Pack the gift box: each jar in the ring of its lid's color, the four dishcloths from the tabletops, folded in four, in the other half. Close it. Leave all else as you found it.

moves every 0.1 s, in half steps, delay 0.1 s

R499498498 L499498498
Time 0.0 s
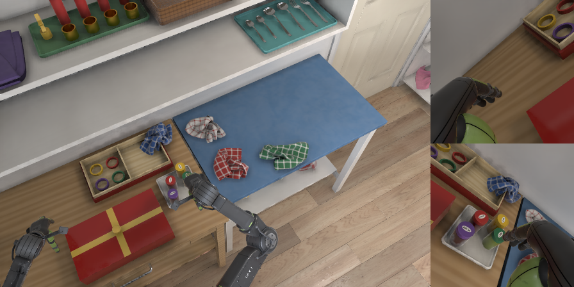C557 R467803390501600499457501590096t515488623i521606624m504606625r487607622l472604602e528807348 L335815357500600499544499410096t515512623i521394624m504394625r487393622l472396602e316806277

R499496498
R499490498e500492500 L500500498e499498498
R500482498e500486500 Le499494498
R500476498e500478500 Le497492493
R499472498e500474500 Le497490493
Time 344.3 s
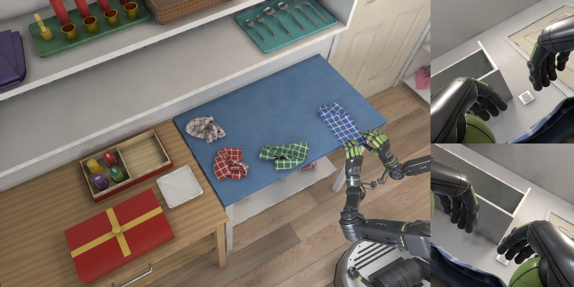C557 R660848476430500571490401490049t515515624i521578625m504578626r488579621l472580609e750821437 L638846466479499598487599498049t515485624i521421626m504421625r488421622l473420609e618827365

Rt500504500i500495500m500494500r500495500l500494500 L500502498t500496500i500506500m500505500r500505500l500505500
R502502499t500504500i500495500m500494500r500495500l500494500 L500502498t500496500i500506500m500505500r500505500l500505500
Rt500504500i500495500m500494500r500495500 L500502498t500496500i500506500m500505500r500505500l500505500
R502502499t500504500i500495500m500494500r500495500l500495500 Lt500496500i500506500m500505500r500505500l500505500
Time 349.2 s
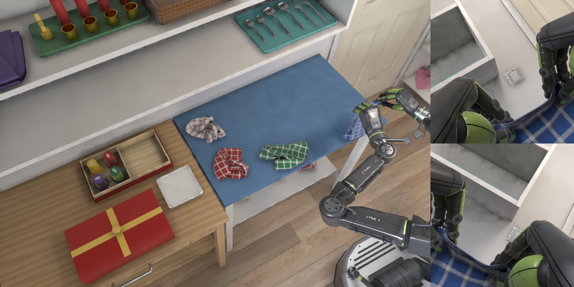C557 R658784483438555556463416540000t516537626i522551626m504549626r488547622l472549609e773773457 L636784472487555583513584447000t516463625i523450625m504451626r487453622l472451609e590790367

R511442488489500493500 L513442487489500495500
R511452486491500494500 L511450488491500496500
R509462490493500496500 L508462492495500497500
R506472493e505470497 L506474493497500497500
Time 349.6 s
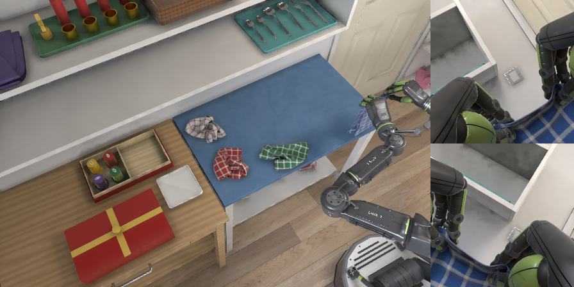C557 R660771481441562551459422547000t516537626i522551626m504549626r488547622l472549609e775763457 L639771469490562578517578440000t516463625i523450625m504451626r487453622l472451609e590781371

R503484497499500498500e502482499 L503484495
Re500496500 L501492496498500500500
L500498498
hold
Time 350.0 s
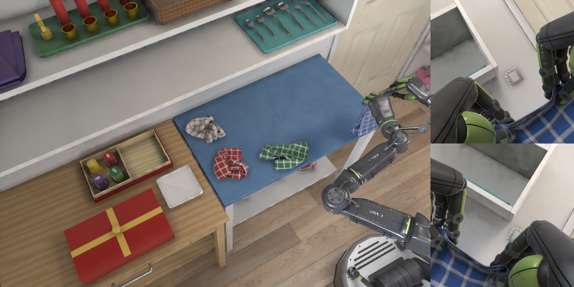C557 R661768480442564550458424549000t516537626i522551626m504549626r488547622l472549609e775759456 L639768469491564576518576438000t516463625i523450625m504451626r487453622l472451609e590778372

hold
hold
hold
hold
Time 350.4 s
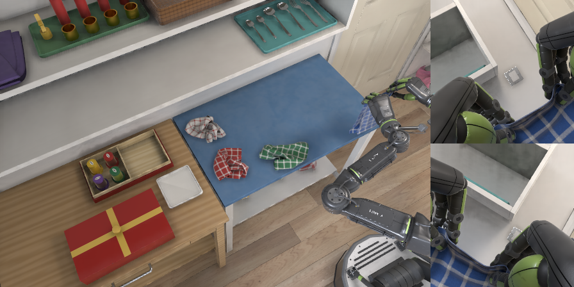C557 R661768480442564550458424549000t516537626i522551626m504549626r488547622l472549609e775759456 L639768469491564576518576438000t516463625i523450625m504451626r487453622l472451609e590778372

hold
hold
hold
hold
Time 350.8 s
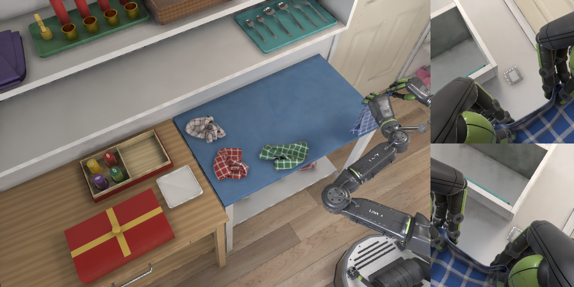C557 R661768480442564550458424549000t516537626i522551626m504549626r488547622l472549609e775759456 L639768469491564576518576438000t516463625i523450625m504451626r487453622l472451609e590778372

hold
hold
hold
hold
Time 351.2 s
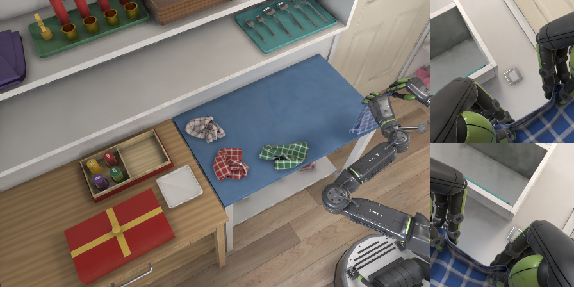C557 R661768480442564550458424549000t516537626i522551626m504549626r488547622l472549609e775759456 L639768469491564576518576438000t516463625i523450625m504451626r487453622l472451609e590778372

hold
hold
hold
hold
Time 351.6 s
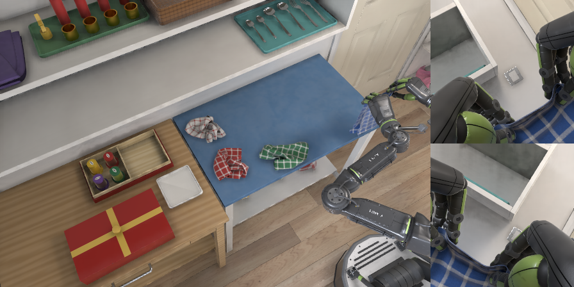C557 R661768480442564550458424549000t516537626i522551626m504549626r488547622l472549609e775759456 L639768469491564576518576438000t516463625i523450625m504451626r487453622l472451609e590778372

hold
hold
hold
hold
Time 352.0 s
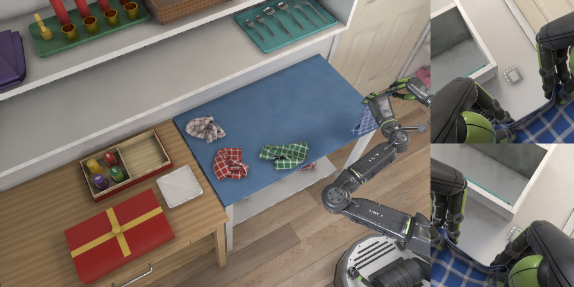C557 R661768480442564550458424549000t516537626i522551626m504549626r488547622l472549609e775759456 L639768469491564576518576438000t516463625i523450625m504451626r487453622l472451609e590778372

hold
hold
hold
hold
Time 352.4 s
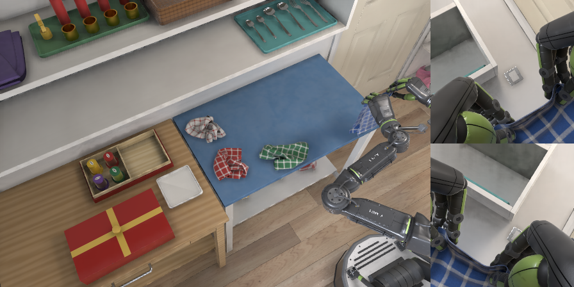C557 R661768480442564550458424549000t516537626i522551626m504549626r488547622l472549609e775759456 L639768469491564576518576438000t516463625i523450625m504451626r487453622l472451609e590778372

hold
hold
hold
hold
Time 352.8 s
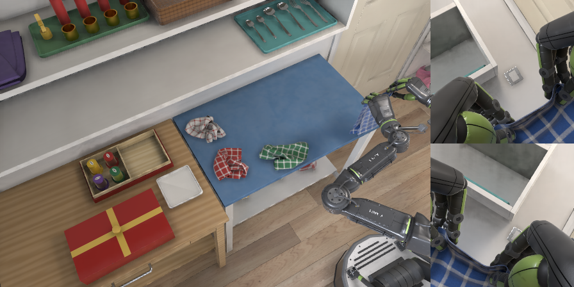C557 R661768480442564550458424549000t516537626i522551626m504549626r488547622l472549609e775759456 L639768469491564576518576438000t516463625i523450625m504451626r487453622l472451609e590778372

hold
B501503500
B502508500
B503514500
R495498495500500500500 B505520500
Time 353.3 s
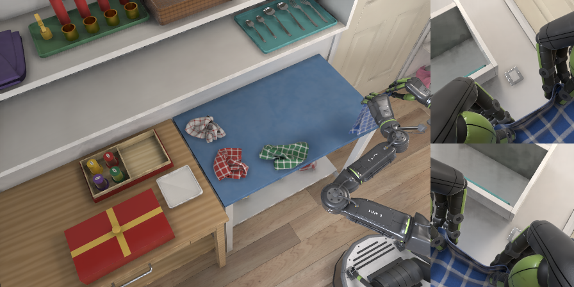C557 R660768480442564550458424549000t516537626i522551626m504549626r488547622l472549609e774759456 L638768469491564576518576438000t516463625i523450625m504451626r487453622l472451609e588778371

R495498495 B507526500
B508532499
B509537499
B511542499
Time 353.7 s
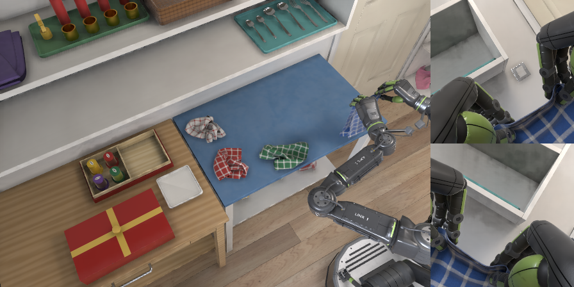C557 R649768478442564550458424549000t516537626i522551626m504549626r488547622l472549609e763759454 L627768466491564576518576438000t516463625i523450625m504451626r487453622l472451609e578778369

B512546500
B513551500
B513555500
B514559499
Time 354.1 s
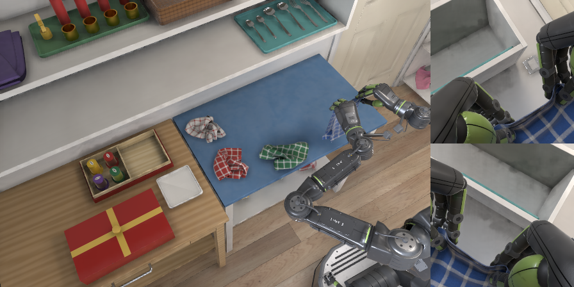C557 R630768474442564550458424549000t516537626i522551626m504549626r488547622l472549609e744759450 L608768462491564576518576438000t516463625i523450625m504451626r487453622l472451609e558778365

B515561499
B517564499
B517566500
B517570499
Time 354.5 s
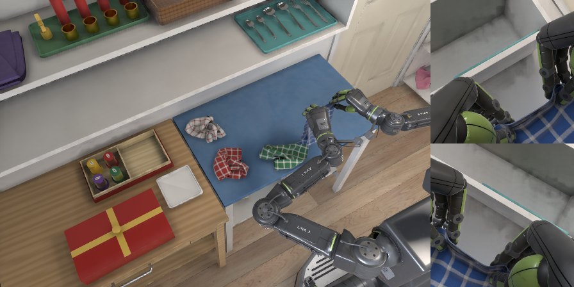C557 R603768468442564550458424549000t516537626i522551626m504549626r488547622l472549609e718759444 L582768457491564576518576438000t516463625i523450625m504451626r487453622l472451609e532778360

B517570499
B518570499
B518571500
B518570499
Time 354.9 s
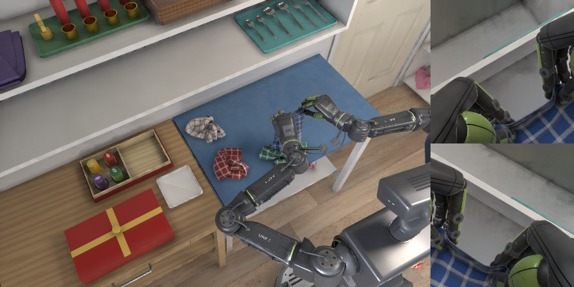C557 R569768461442564551458424549000t516537626i522551626m504549626r488547622l472549609e687759437 L548768450491564576518576438000t516463625i523450625m504451626r487453622l472451609e501778354

B517569499
B517567499
B517566500
B516564500
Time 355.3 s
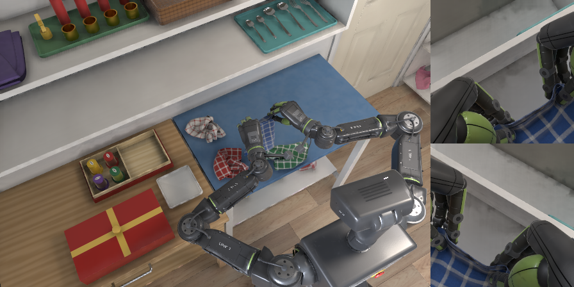C557 R539768455443564551458424549000t516537626i522551626m504549626r488547622l472549609e657759431 L518768444492564576518576438000t516463625i523450625m504451626r487453622l472451609e471778348

B515562499
B514558499
B514554500
B513551500
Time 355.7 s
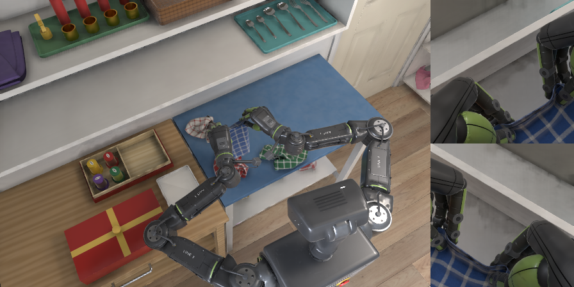C557 R513768450443564551458424549000t516537626i522551626m504549626r488547622l472549609e631759425 L491768438492564576518576438000t516463625i523450625m504451626r487453622l472451609e444778343

B512547499
B510541499
B509535500
B508531500
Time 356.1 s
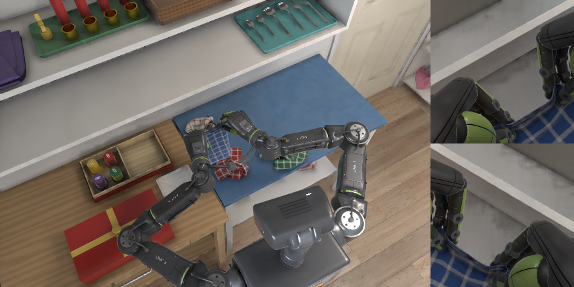C557 R493768446443564551458424550000t516537626i522551626m504549626r488547622l472549609e610759421 L472768435492564576518576438000t516463625i523450625m504451626r487453622l472451609e424778339

B506526500
B505520500
B503513500
B502507499
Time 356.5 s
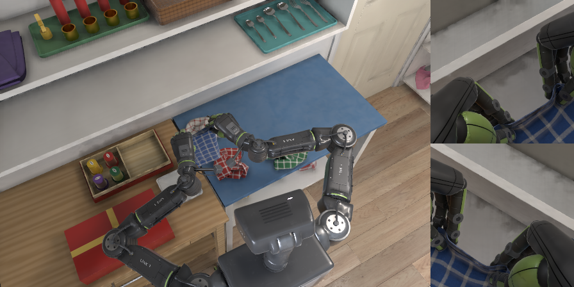C557 R483768444443564551458424549000t516537626i522551626m504549626r488547622l472549609e599759419 L461768433492564576518576438000t516463625i523450625m504451626r487453622l472451609e412778336

B501505500
B503510500
B507521500
B511534500
